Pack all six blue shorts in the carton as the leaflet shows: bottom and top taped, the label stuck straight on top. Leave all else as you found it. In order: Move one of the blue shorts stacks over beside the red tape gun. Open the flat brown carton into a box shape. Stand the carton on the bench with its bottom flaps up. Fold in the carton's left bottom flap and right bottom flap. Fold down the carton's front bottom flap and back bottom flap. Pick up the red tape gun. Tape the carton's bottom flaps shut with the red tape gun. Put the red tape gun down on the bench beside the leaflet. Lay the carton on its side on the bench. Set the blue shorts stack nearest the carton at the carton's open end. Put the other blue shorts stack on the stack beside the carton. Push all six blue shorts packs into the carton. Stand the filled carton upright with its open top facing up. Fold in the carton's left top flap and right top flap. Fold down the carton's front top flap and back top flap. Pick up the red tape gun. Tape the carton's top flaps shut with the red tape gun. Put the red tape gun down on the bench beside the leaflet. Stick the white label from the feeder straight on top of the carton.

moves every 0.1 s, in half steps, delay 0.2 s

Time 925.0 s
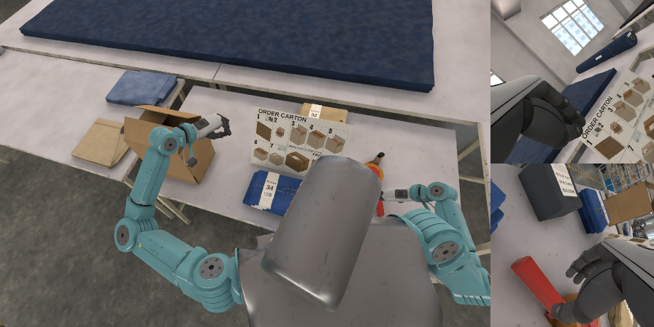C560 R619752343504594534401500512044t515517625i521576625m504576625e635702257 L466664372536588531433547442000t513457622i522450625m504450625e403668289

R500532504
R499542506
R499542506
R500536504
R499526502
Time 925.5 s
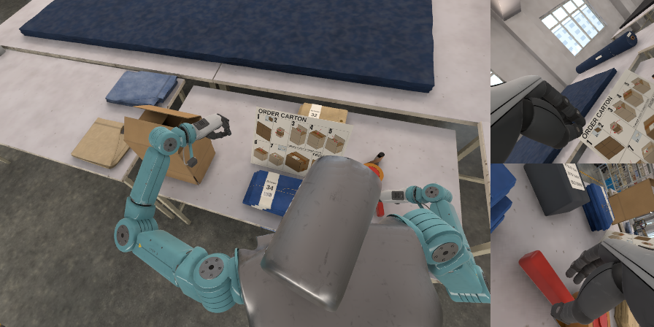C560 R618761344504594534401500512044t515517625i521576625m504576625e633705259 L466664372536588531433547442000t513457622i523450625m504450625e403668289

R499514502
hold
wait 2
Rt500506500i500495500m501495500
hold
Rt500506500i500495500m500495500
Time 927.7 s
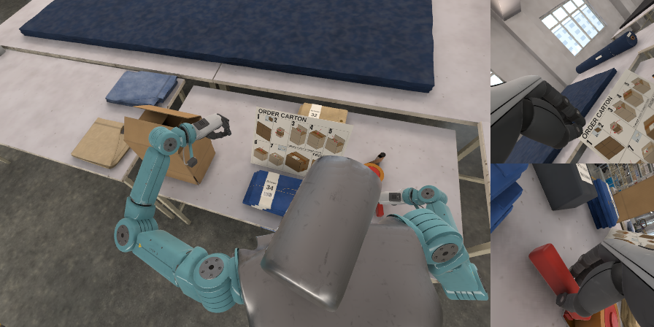C560 R618765344504594534401500512017t516532624i521564625m504564625e632706260 L466664372536588531433547442000t513457622i523450625m504450625e403668289

R502488501
R501478503
R500468504e503498499
R502452510 Lt501499500
R503440517
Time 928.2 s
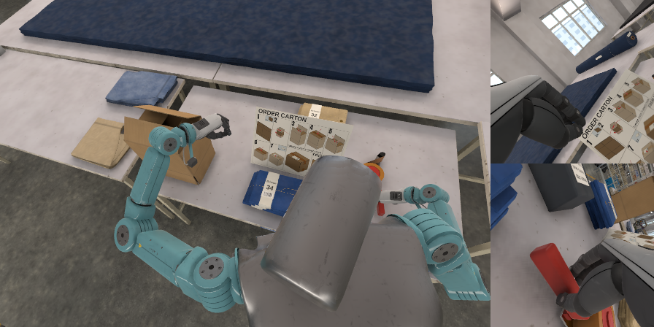C560 R618761345504594533401500512017t515532624i521564626m504564625e633705260 L466664372536588531433547442000t513457622i523450625m504450625e403668289

R502432523t502514496m500492497
R502428528
R503428533
R505432538
R505436543
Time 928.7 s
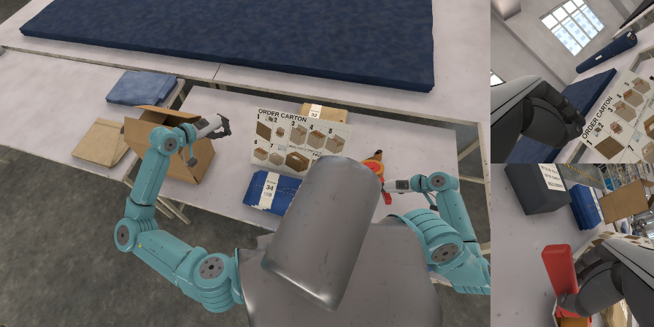C560 R619745350504594533401501512017t514532624i522563626m504566626e637702264 L466664372536588531433547442000t514457622i523450625m504450625e403668289

R507438548
R507442553
R506446555t504515495m501491496
R506452559
R509456563
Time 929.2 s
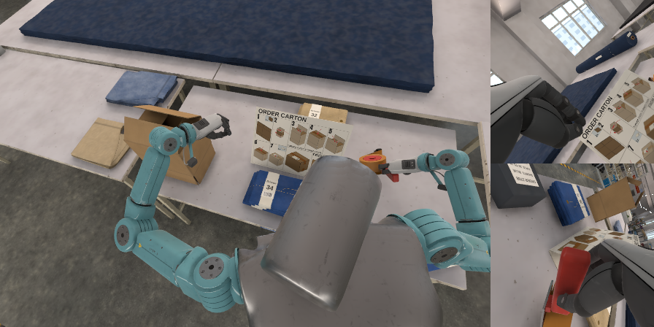C560 R621728363504594533401500511018t514531624i522562625m504566626e644697277 L466664372536588531433547442000t514457622i523450625m504450625e403668289

R509460563
R508466560
R506474546
R503482529
R501492512
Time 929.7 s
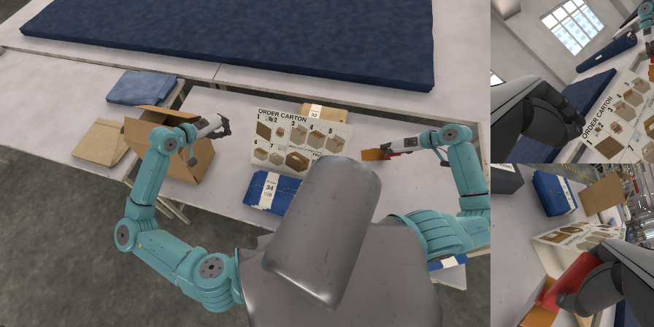C560 R623718379504594533401500511017t516531624i522562625m505565626e648689294 L466664372536588531433547442000t514457622i523450625m504450625e403668289

R500496504
R500498500
hold
R500496500t501519494i499488496m500491496
R500490509497500501500t502529489i499482493m500488495
R501480521492500503500t503532486i498480491m500487494
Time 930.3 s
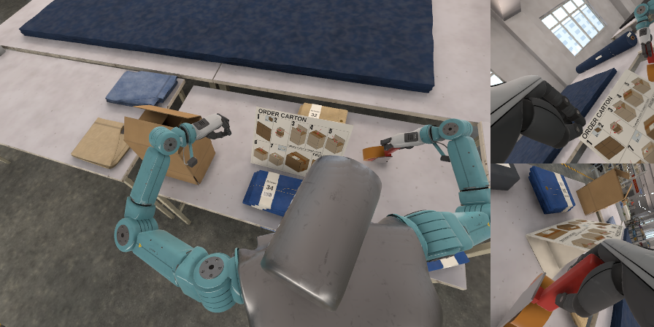C560 R623717381504594533401500512017t517531624i522563625m504565626e649688298 L466664372536588531433547442000t514457622i523450625m504450625e403668289

R502466535485500503500t503532486i498479491m500486494
R505454547479500503500e494448582
R508450556474502503500t502532486e479446595
R510450556474502503500
R505454552478500504500
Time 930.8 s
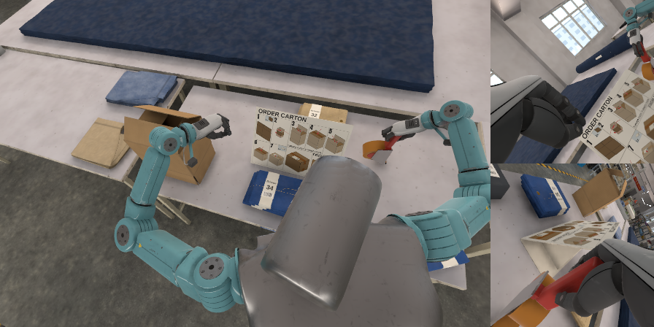C560 R624710389502598520401500511016t518532624i519562625m503563625e648681310 L466664372535588531433547442000t514457622i523450625m504450625e403668289

R502462539485500503500
R501474525490500502500
R499486511t500532486m501489495
hold
hold
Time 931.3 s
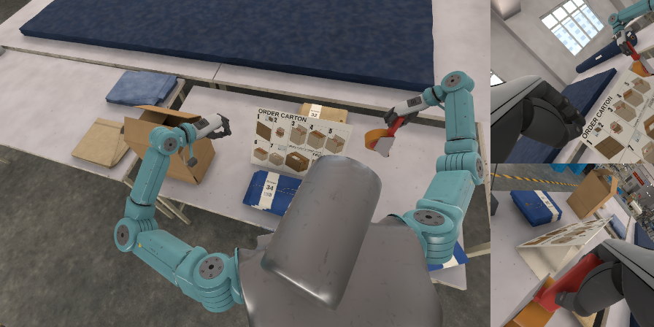C560 R625702399500600503401499512016t518532624i519562625m503562625e637671331 L466664372536588531433547442000t514457622i523450625m504450625e403668289

R500496500
R500494500 Lt501500500
R500482496 Lt500510503i501493502m500492502
R502466487t499532486 Lt500530505i501470504m499470505
R508448462e537484467 Lt498549501i503451500m500451501
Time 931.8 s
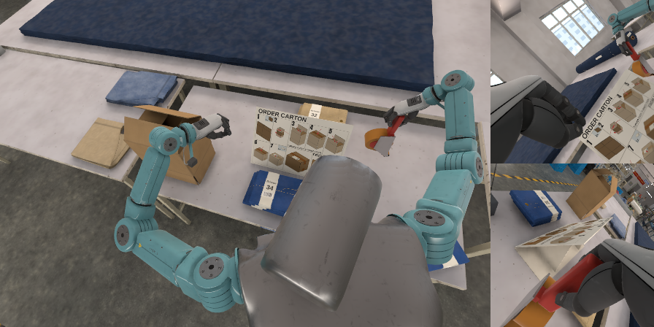C560 R625701399500600503401500512016t517532624i519562625m504563625e637670332 L466664372536588530433547442000t514457622i523449626m504449626e403668289

R515436431e560478439 Lt501543498i501455497
R520440407e570476415 Lt501529496i497472495m501477497
R522452395e575460397 Lm501488497
R517470410e563446402
R509482437e542440425 Lt501501500
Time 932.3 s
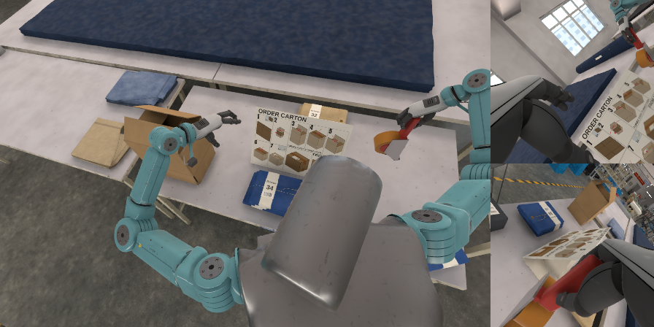C560 R628688383500600504401500512016t516532624i519562625m504563625e648666320 L466664372536588531433547442096t514510624i523396625m504400627e403668289

R502492470e522456457 Lm500498499
Re507480486
hold
Rt499532486
hold
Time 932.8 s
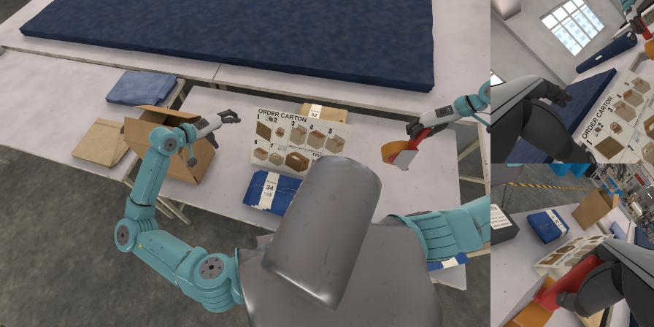C560 R630685372500600503401500512016t516532624i519562625m504563625e658655304 L466664372536588530433547442096t515512623i521394624m504394625e403668289

hold
R501494498 L500498500
R501484498e496504504 L500486500e505496503
R501468498e493502510 L499470497e512488504
R499454497e489492512 L499456497e515478505
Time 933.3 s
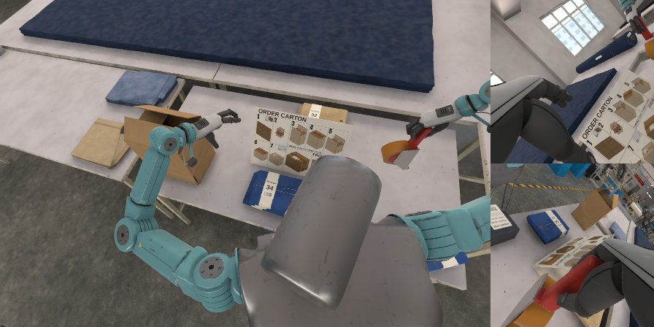C560 R630684372500600503401500512016t514532624i519562625m503564625e658655304 L466663372536588530433547442096t515512623i521394624m504394625e403668290

R499446497e489482512 L501448498e516470508
R500448500e490476511 L500450500e512466506
R500456500e491474509 L500458500e510466503
R498458499e492472507 L500460500e509468500
R498456499e492468507 L500460500e509466500
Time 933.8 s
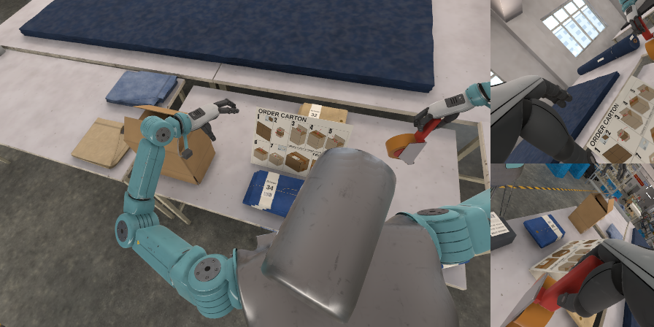C560 R631673372500600503401500512016t514532624i519562625m503564625e656652306 L466651371536588531433547442096t515512623i521394624m504394625e406662291

R500454500e492466507 L498458499e511466501
R500456500e492466507 L500460500e511466501
R499466502e494470504 L499468502e510470498
R499482502e494484504 L499484502e509484500
Re496498503 Le506498501
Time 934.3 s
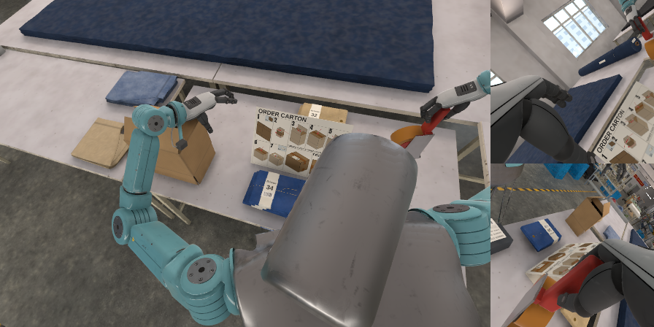C560 R630661372500600503401500512016t514532624i519562625m503564625e653643308 L466640372536588531433547442096t515512623i521394624m504394625e410651291

hold
hold
hold
hold
B501502500
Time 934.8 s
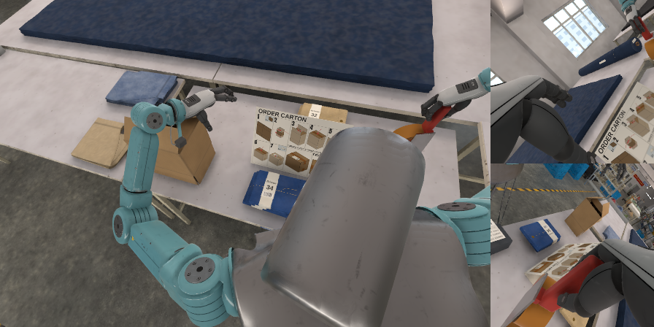C560 R630661372500600503401500512016t514532624i519562625m503564625e653642308 L466640372536588530433547442096t515512623i521394624m504394625e410651292

B503508500
B505515500
B508522500
B511528500
B513535500
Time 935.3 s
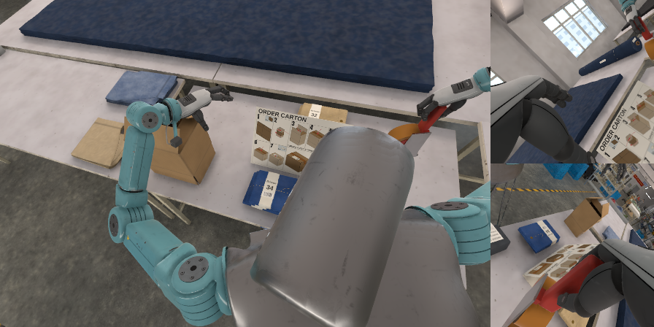C560 R626661373500600503401499512016t514532624i519562625m503564625e649642309 L461639372535588530433547442096t515512623i521394624m504394625e407651292

B515541500
B517546500
B518551501
Rt501531487m501486494 B520555501
B521559500
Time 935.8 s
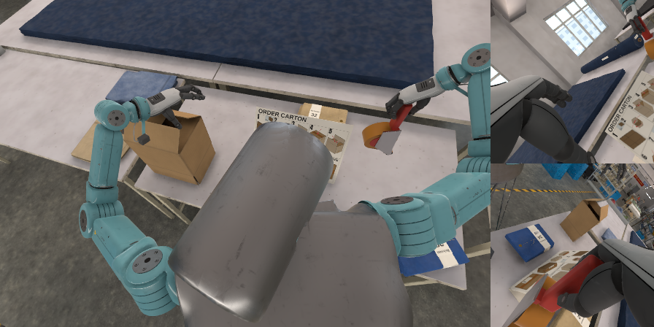C560 R602661377500600503401500512016t514532624i519562625m504564625e628642312 L438639376535588531433547442096t515512623i521394624m504394625e385651296

B522561500
B523563500
B524564500
B524565501
B524565501
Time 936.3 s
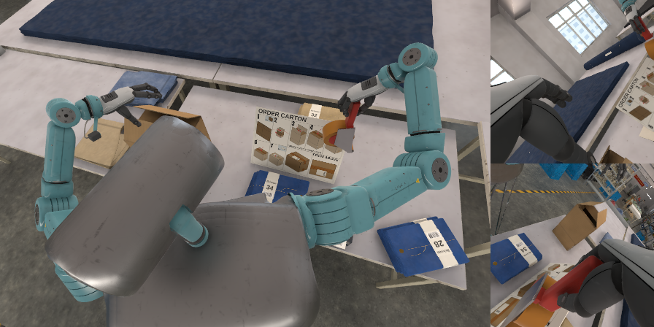C560 R562661383500600503401500512016t514532624i519562625m504564625e585642319 L398639382535588531433547442096t515512623i521394624m504394625e343651302

B523563500
B522561500
R501498498500500500500 B521558500
B520555500
B519551501
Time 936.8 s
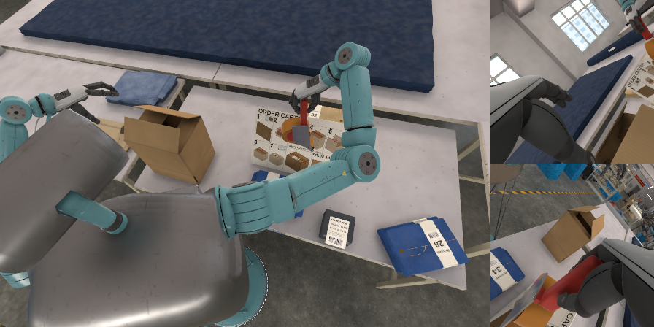C560 R528660388500600503401500512016t514532624i519562625m504564625e555642324 L364639387535588531433547442096t515512623i521394624m504394625e312651306

B517546501
B515540500
B512534500
B510528500
B508522500
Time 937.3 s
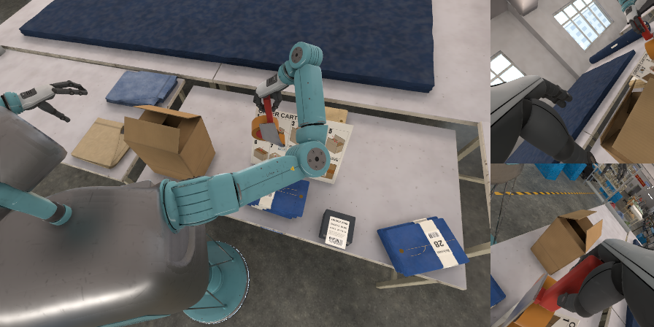C560 R499661393500600503401500511016t514532624i519562625m504564625e522642329 L334639392536588531433547442096t515512623i521394624m504394625e280651311

B506515500
B503508500
hold
hold
hold
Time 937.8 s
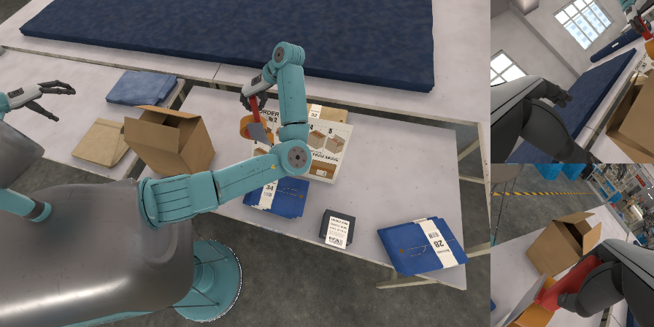C560 R491661394500600503401500511016t514532624i519562625m504564625e514642330 L326640393536588531433547442096t515512623i521394624m504394625e272651312

hold
hold
R498480499e504486502 L502492492
R496456500e506466505 L506480483
R486422502e503450515 L514466469498500499500
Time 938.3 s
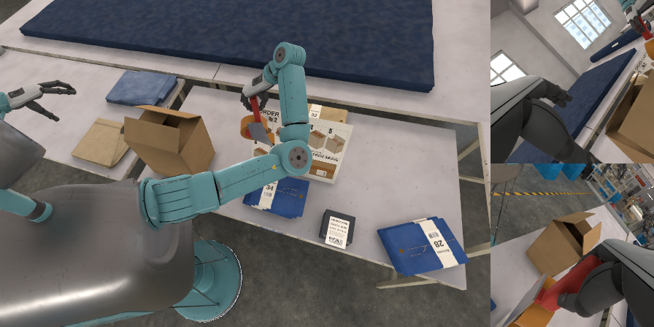C560 R491660394500600503401500511016t514532624i519562625m504564625e514642330 L327639393535588531433547442096t515512623i521394624m504394625e272651312

R476394503e494444529 L521454459496498498500
R463380506501502503500e484446541 L528452454495498497500
R451376509e474448547 L536452455493498496500
R438380511503502504500e470440550 L543458459490498493500
R428386513502504505500e466434545 L549464462488496492500e501492512
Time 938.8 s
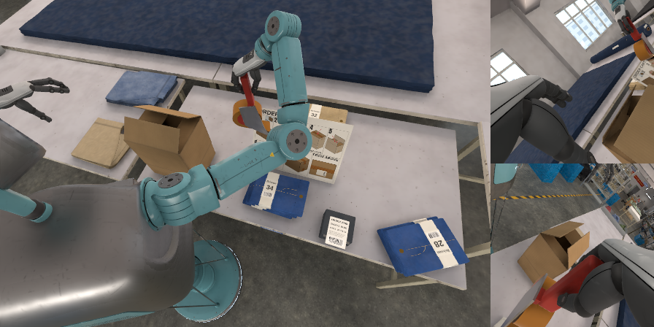C560 R485637395500600503401499512016t514532624i519562625m504564625e513631336 L332629383536589529435546440096t515512623i521394624m504394625e270646312

R419392515502504505500e463432542 L553470466488496494500e509480522
R410400517503504504500e454430542 L557474471488496494500
R402410517503504504500e448436541 L560482474486496493500
R394418518504504506500e444442539 L565486479485494490500
R389428520504504506500 L567492483485494490500
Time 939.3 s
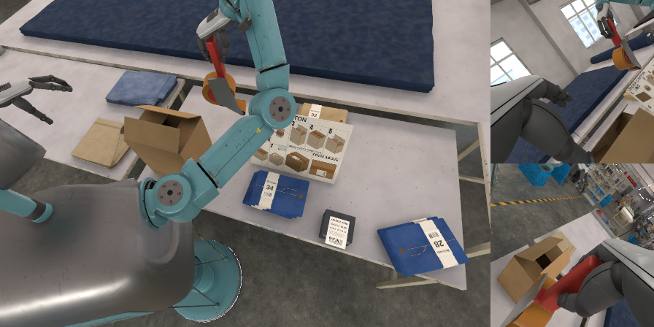C560 R464609399497600503401497515016t514532624i519562625m504564625e503613349 L346621374541589521440543433096t515512623i521394624m504394625e272641317

R384438520502506505500 L570500486483494489500
R379450522502506505500 L569508492483494489500
R376458523503504508500 L571512498483494489500
R374470523503504508500t502531487 L572518500483494489500
R374478523504506506500 L574522504481494488500
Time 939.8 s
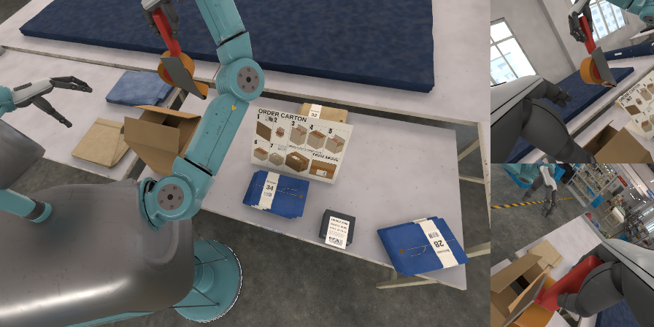C560 R433593405493600504402493520016t514532624i519562625m504564625e485600359 L365620370548587509448537423096t515512623i521394624m504394625e279638327

R372490522504506506500e424480517 L571530509481492488500
R372502522504506506500e426486514 L571536516481492488500
R372514522504504506500e424494513 L569542519482494491500
R374524523501504507500e423502510 L567544523482494491500
R378538523501506507500 L564550528483492489500
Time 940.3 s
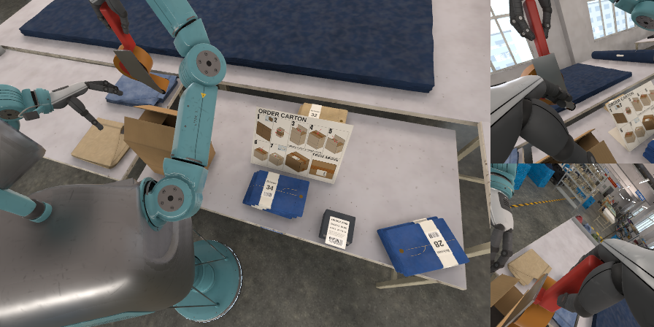C560 R399590411489599506404488524016t514532624i519562625m504564625e464594365 L385628372556583497456527414096t515512623i521394624m504394625e292641336

R383550523504506506500 L562556532483492489500
R388562522504504506500 L558562536485494490500
R396574519504504506500 L552564540487494491500
R408586518502504505500 L544568545487494491500
R418596517502504505500 L538570549488494494500
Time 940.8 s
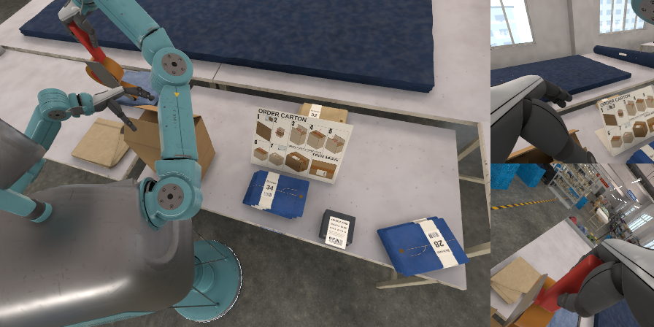C560 R367603417485599508405483528016t514532624i519562625m504564625e443597368 L402642380563577488463516409096t515512623i521394624m504394625e305650339

R429606516 L530572551491496495500
R442614513503502504500e483560507 L525572553494496495500
R457616510503502504500e494562508 L516572553494496495500
R470610505501502503500e499564506 L510564547
R483582503e500546504 L502546535498498499500
